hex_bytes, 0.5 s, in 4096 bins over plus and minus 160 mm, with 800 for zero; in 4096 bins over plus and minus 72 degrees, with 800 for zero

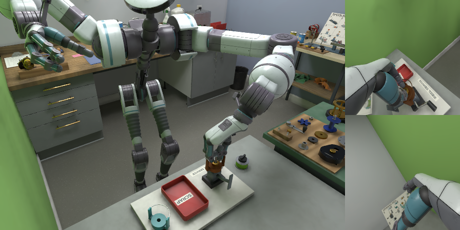R -262 217 623, 89 38 -26, -20 -19 -96, 119, tips 21 -14 152, 30 130 154, 6 130 155. L 153 599 647, 1 100 -1, 92 -1 40, 1, tips 21 -42 153, 24 -74 155, 9 -54 92. Base. Camera 735, 0 54 84, 100 0 0

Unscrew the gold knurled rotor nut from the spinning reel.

80080080080080080000080080080080080080080080080080F7F67FD7FC7FEE03F8A80281F8148007D38108007FE821800800800
